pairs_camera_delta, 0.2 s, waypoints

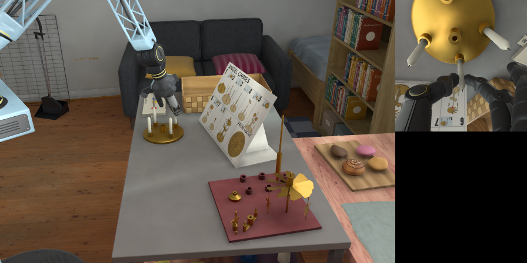R -99 -93 1641, 29 73 63, -41 -49 76, 5, tips 0 -15 174, 30 95 176, 0 14 177, -30 95 176. Camera 798, -2 -88 -48

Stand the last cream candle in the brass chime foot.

position x=+0 y=+11 z=+6 rotation rx=-0.3 ry=-0.1 rz=+0.2 grip=-5 thumb thumb_x=+0 thumb_y=+18 thumb_z=-8 index index_x=+0 index_y=+0 index_z=+0 middle middle_x=+0 middle_y=-29 middle_z=-14 ring ring_x=+0 ring_y=+1 ring_z=+0
